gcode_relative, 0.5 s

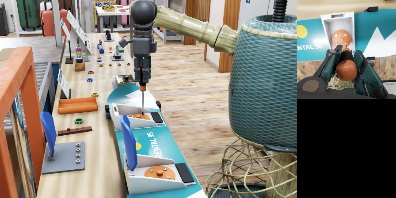R 563 88 217, 0 0 -100, -21 -98 0, 30. Base. Camera 570 1203 600, -2 -92 -39, -100 2 0

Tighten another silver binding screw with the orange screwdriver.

G91 G1 X-1.1 Y0.9 Z-0.2 A-0.2 B-0.3 C-56.5 S21.4
